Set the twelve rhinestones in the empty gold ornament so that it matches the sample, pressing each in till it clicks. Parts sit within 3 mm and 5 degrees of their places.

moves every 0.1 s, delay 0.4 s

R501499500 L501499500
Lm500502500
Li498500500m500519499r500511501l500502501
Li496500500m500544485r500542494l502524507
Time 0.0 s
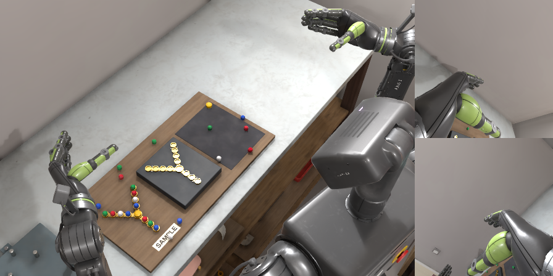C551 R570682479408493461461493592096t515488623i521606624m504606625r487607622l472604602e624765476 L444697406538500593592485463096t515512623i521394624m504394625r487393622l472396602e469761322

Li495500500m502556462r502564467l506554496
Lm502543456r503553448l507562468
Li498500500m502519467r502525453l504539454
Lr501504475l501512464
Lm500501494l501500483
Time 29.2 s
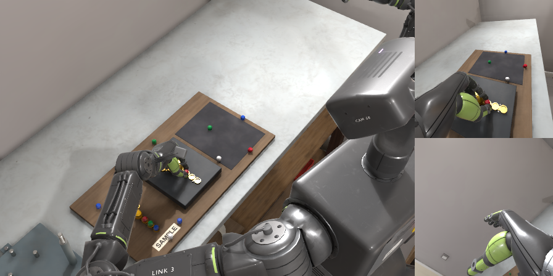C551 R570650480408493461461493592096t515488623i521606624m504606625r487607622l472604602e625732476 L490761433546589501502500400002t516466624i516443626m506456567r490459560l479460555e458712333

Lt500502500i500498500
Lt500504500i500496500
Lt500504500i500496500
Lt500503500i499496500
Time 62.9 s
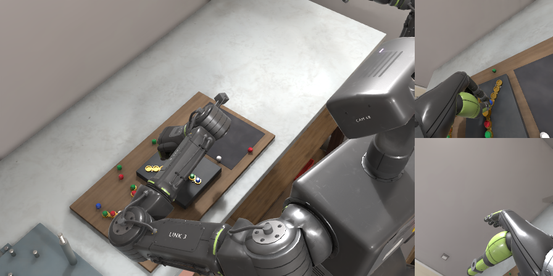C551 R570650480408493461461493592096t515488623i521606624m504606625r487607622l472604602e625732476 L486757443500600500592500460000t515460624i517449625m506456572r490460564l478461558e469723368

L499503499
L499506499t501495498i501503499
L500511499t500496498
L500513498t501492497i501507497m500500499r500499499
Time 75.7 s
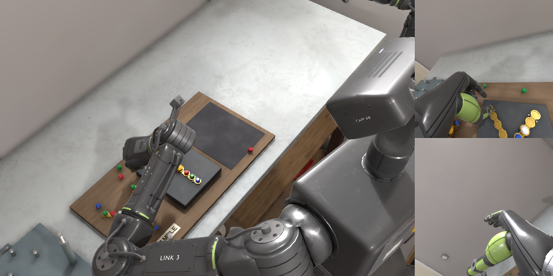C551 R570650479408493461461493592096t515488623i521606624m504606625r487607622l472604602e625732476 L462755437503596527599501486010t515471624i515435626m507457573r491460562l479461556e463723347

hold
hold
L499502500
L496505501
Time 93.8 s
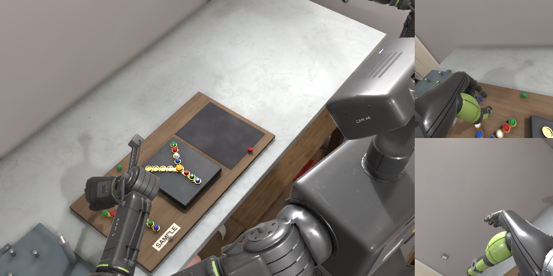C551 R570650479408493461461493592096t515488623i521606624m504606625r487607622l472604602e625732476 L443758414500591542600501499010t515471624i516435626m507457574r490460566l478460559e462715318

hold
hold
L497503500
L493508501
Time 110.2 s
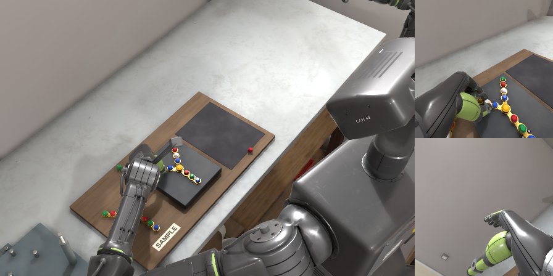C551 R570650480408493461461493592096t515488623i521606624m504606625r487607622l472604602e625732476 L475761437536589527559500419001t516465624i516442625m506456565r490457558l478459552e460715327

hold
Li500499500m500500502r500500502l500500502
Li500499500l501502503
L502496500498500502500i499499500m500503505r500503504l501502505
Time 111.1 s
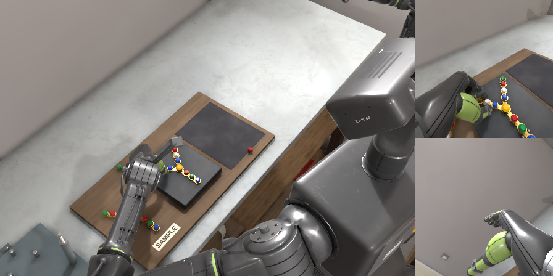C551 R570650480408493461461493592096t515488623i521606624m504606625r487607622l472604602e625732476 L476761437535590526559500419006t516468624i516438625m507456567r490458560l479461555e460715328

L502498501491500512500i500505500e498495522
L503500501491500512500t500497500i500505500
L503501501493500510500t500497501i501505500
L502504500495500506500t500497501
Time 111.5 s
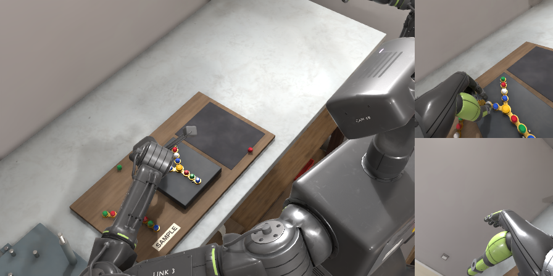C551 R570650480408493461461493592096t515488623i521606624m504606625r487607622l472604602e625732476 L476757437520597515559500419001t515465624i516441625m507456574r490460566l479461560e459714335

L500507499497500504500t500496500
L500512499t500496499i500504499
L500514498t501492497i501508497m500500498r500500498l500500498
L499513498t501491497i501509497m500500497r500500497l501500497
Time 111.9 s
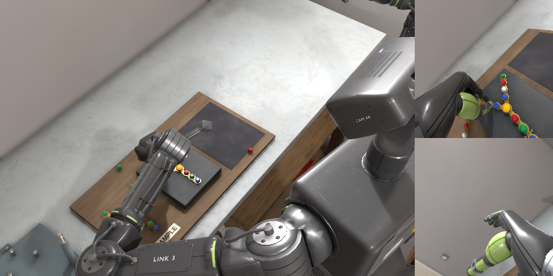C551 R570650480408493461461493592096t515488623i521606624m504606625r487607622l472604602e625732476 L476758437503600503559500419000t515462624i516447626m507456574r490460566l479461560e459713345

L499512498499500499500
Lm500500497r500500497l501499497
Lm500500497r500500497
L499507497
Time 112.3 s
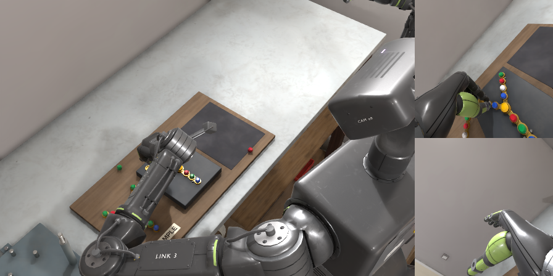C551 R571649479408493461461493592096t515488623i521606624m504606625r487607622l472604602e625732476 L476759438499600501559502419000t514461625i517449626m507456574r490460566l478461560e459714347

L499497497m500500497r500500497l500500498
L506490499500500498500t501494498i501505498r500500498
L519486503501500498500t501501499i500496500m500500502r500500502l500500501
L533487506503500497500t501508500i499489501m500500506r500500502l500502503
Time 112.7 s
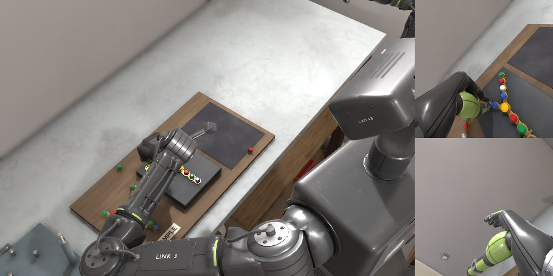C551 R571650479408493461461493592096t515488623i521606624m504606625r487607622l472604602e625732476 L476759438499600501559502419000t514461625i517450625m507456570r491460562l479460556e459714347

L542492507504500495500t501510500i498484501r499499505
L546496508505500492500i498486500m500500504l500501503e507509519
L546498509506500491500t500505500r499499503
L545500509507500490500r500500502
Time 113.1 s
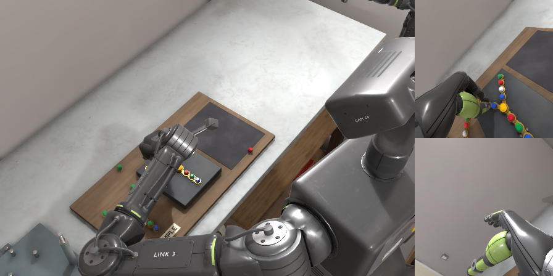C551 R570650480408493461461493592096t515488623i521606624m504606625r487607622l472604602e625732476 L480756438501600501559500419000t514462625i517451625m507456568r491460560l479460554e459714349

L544502509508500490500i500499500l500499501
L545503509508500490500
L545505510507500490500
L543507511507501490500e518519514
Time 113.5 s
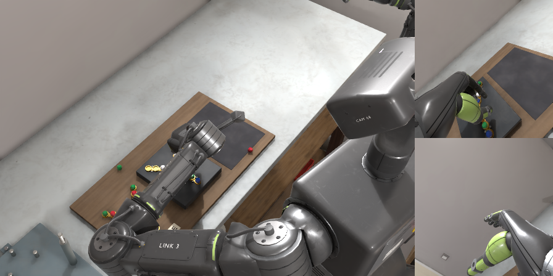C551 R570650480408493461461493592096t515488623i521606624m504606625r487607622l472604602e625732476 L499754443511599508559500419009t515471625i515436626m507456574r490459565l479462558e463718357

L541510511506500492500e519518514
L533513510505500494500
L521514508504500495500
L510511505
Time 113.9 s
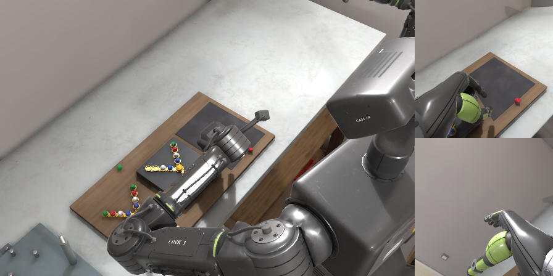C551 R570650480408493461461493592096t515488623i521606624m504606625r487607622l472604602e625732476 L520755448526595519559500419010t515471624i515435626m507456574r490459566l478461559e470727364

L503505501
hold
hold
hold
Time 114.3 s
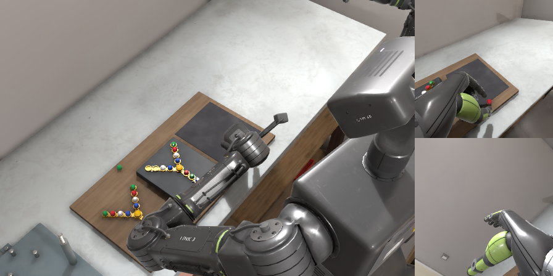C551 R570650480408493461461493592096t515488623i521606624m504606625r487607622l472604602e625732476 L535760453536590526559500419010t515471624i515435626m507456574r490459566l478461559e477735368

hold
hold
L499498498
hold
L499499499
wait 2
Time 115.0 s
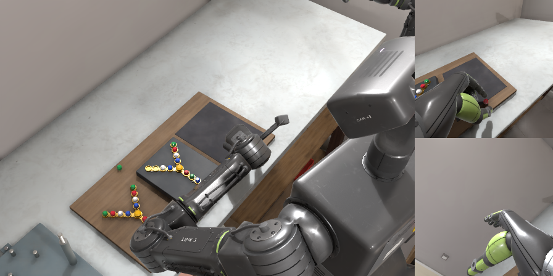C551 R570650480408493461461493592096t515488623i521606624m504606625r487607622l472604602e625732476 L535762454536589527559500419010t515471624i515435626m507456574r490459566l478461559e478736368

L500498499500507500500
L499497499500513500500
L498496500501516500500
L499496501501517499500e486484496
L499496500500518499500
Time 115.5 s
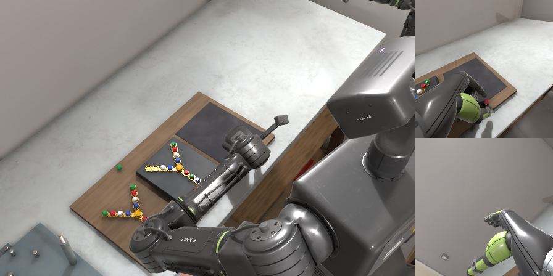C551 R570650480408493461461493592096t515488623i521606624m504606625r487607622l472604602e625732476 L535762454537589526558500418010t515471624i515435626m507456574r490459566l478461559e478736368

L498496500500518500500
L498497500500519500500
L498498500500519499500
L497498501501519499500
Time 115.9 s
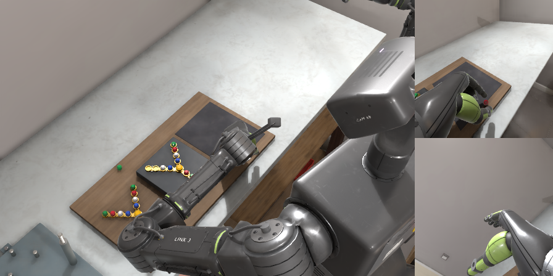C551 R570650480408493461461493592096t515488623i521606624m504606625r487607622l472604602e625732476 L535761454542589516536500407010t515471624i515435626m507456574r490459566l478461559e473730366

L497499501501519500500
L497500501500519500500
L498500501500519500500
L499500500501518500500
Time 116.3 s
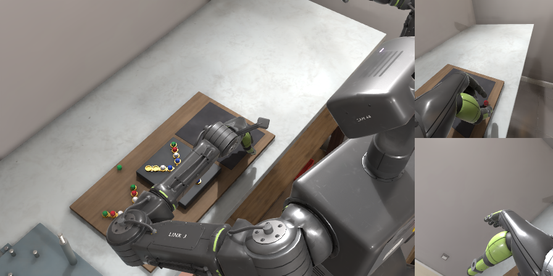C551 R570650480408493461461493592096t515488623i521606624m504606625r487607622l472604602e625732476 L534760454545589503508500400010t515471624i515435626m507456574r490459566l478461559e468723366

L500500500501518500500
L500500500500518500500
L500500500500518500500e506498513
L500501500500517500500
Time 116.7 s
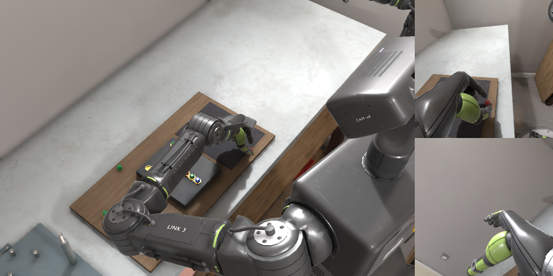C551 R570650480408493461461493592096t515488623i521606624m504606625r487607622l472604602e625732476 L533761454544589490479500402010t515471624i515435626m507456574r490459566l478461559e467718369

L501500500500515500500
L501499499500509500500
hold
hold
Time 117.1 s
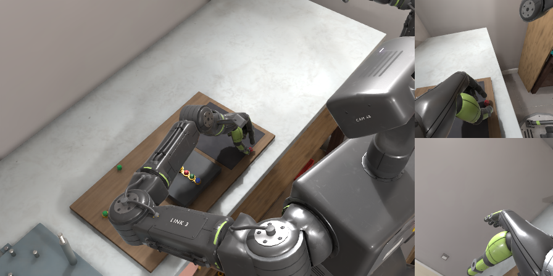C551 R570650480408493461461493592096t515488623i521606624m504606625r487607622l472604602e625732476 L533762454540589479454500411010t515471624i515435626m507456574r490459566l478461559e469717374

L498489498501502500500
L497480497501505500500
L494480494500506500500
L491486492500505500500
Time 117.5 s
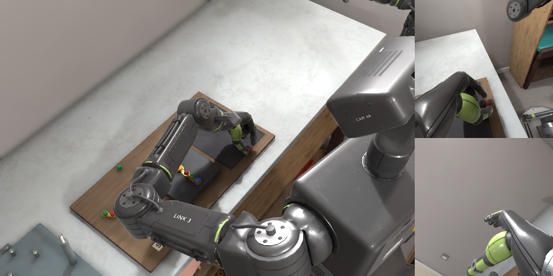C551 R570650480408493461461493592096t515488623i521606624m504606625r487607622l472604602e625732476 L533762454538589474444500417010t515471624i515435626m507456574r490459566l478461559e471717378

L493492494500503499500
hold
L500499498
hold
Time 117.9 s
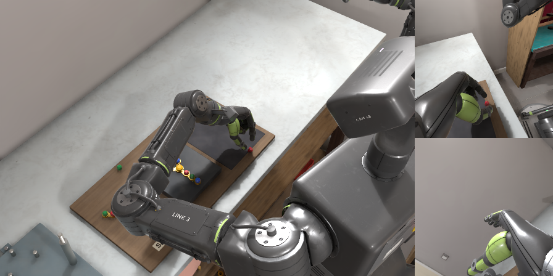C551 R570650480408493461461493592096t515488623i521606624m504606625r487607622l472604602e625732476 L531755453536589473439500421010t515471624i515435626m507456574r490459566l478461559e470715378

L501502500
L505515505
L509527509
L509524508
L505513505e506503507
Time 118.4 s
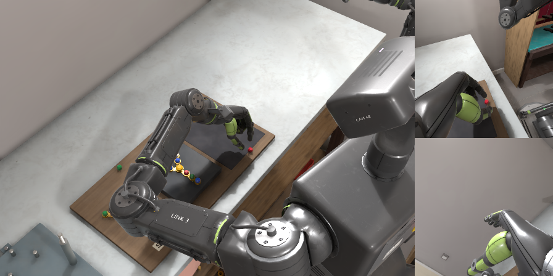C551 R570650480408493461461493592096t515488623i521606624m504606625r487607622l472604602e625732476 L530754452536589472437501422010t515471624i515435626m507456574r490459566l478461559e469714377

L503507502
L501506501
L501506499
L500505499
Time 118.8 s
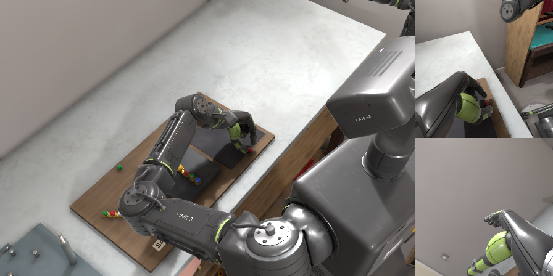C551 R570650480408493461461493592096t515488623i521606624m504606625r487607622l472604602e625732476 L533763455536589471437500422010t515471624i515435626m507456574r490459566l478461559e473719380

hold
L500501499500500501500
Lt498500500
hold
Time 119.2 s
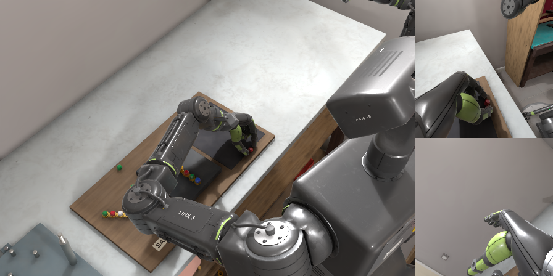C551 R570650480408493461461493592096t515488623i521606624m504606625r487607622l472604602e625732476 L533766456536589472437501422010t515471624i515435626m507456574r490459566l478461559e475719381

Li499500500
L499499498
L499498498t498495500i500505500
Lt499495500
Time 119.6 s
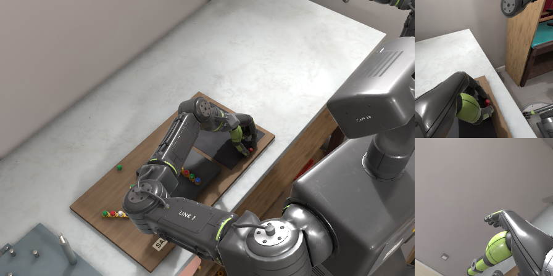C551 R570650480408493461461493592096t515488623i521606624m504606625r487607622l472604602e625732476 L534767456535589472437500422010t516472624i515436625m507456574r490459566l478461559e475719382

Lt499495500i501506500
Lt499495500i501506500
Lt499495500i501506500
Lt499498499i500502499
Lt500494498i501506498m500500499r500500499l501500499
Lm500500497r500500497l501500497
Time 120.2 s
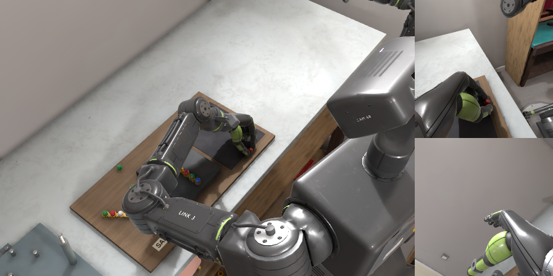C551 R570650480408493461461493592096t515488623i521606624m504606625r487607622l472604602e625732476 L533766456535589472437500422004t516468625i516440626m507456574r490459566l478461559e475719381

hold
Lm500500497r500500497
Lm500500497r500499498l500499498
Lr500499498
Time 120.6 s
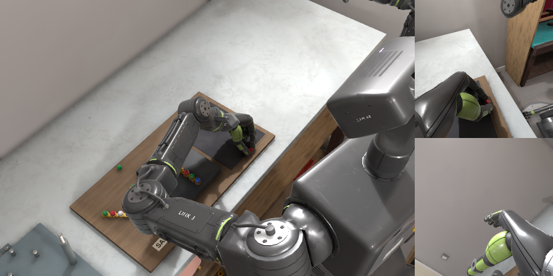C551 R570650480408493461461493592096t515488623i521606624m504606625r487607622l472604602e625732476 L533766456535589472437500422002t516467625i516442626m507456574r490459566l478461559e475719381

hold
L499498499500499500500
L495490497500493500500
L488482494500486500500
L475479490501482500500
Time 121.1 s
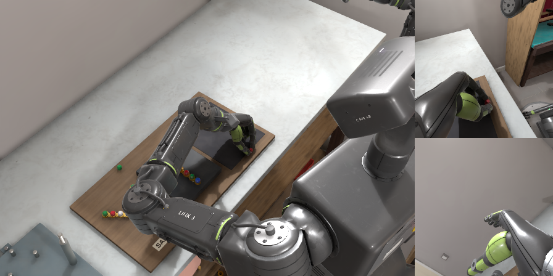C551 R570650480408493461461493592096t515488623i521606624m504606625r487607622l472604602e625732476 L533766456535589472437500422002t516466625i516442626m507456569r490459561l479460555e475719381

L464480486500481500500
L457484484500481499500
L455488483500482499500e481488460
L454491482500482500500
